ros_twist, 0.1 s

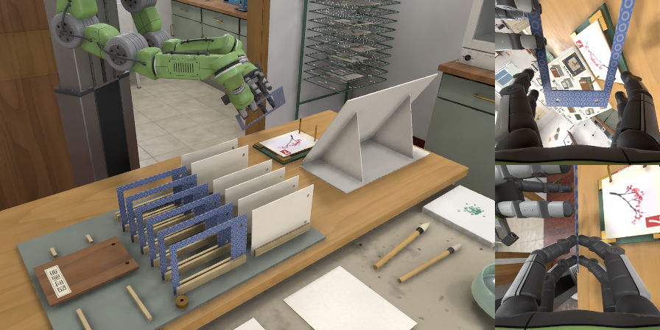R 490 -3 142, -6 69 -72, 76 -44 -48, 0, tips 18 -6 146, 18 7 147, -18 6 146, -18 -7 146. L 524 93 147, 75 -41 -52, -10 71 -70, 126, tips 18 74 147, 18 -74 147, -18 -74 147, -18 74 147. Base. Camera 979 -1184 651, -33 81 -49, 92 39 2

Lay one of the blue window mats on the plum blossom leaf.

right_twist: {linear: {x: 0.000, y: 0.000, z: 0.000}, angular: {x: 0.00, y: 0.00, z: 0.00}}
right_gripper: {position: 0.000}
right_thumb: {thumb_x: 0.000, thumb_y: 0.000, thumb_z: 0.000}
right_index: {index_x: 0.000, index_y: 0.000, index_z: 0.000}
right_middle: {middle_x: 0.000, middle_y: 0.000, middle_z: 0.000}
right_ring: {ring_x: 0.000, ring_y: 0.000, ring_z: 0.000}
left_twist: {linear: {x: 0.027, y: -0.019, z: -0.029}, angular: {x: -0.04, y: 0.00, z: -0.04}}
left_gripper: {position: 0.126}
left_thumb: {thumb_x: 0.000, thumb_y: 0.000, thumb_z: 0.000}
left_index: {index_x: 0.000, index_y: 0.000, index_z: 0.000}
left_middle: {middle_x: 0.000, middle_y: 0.000, middle_z: 0.000}
left_ring: {ring_x: 0.000, ring_y: 0.000, ring_z: 0.000}
cmd_vel: {linear: {x: 0.000, y: 0.000}, angular: {z: 0.00}}
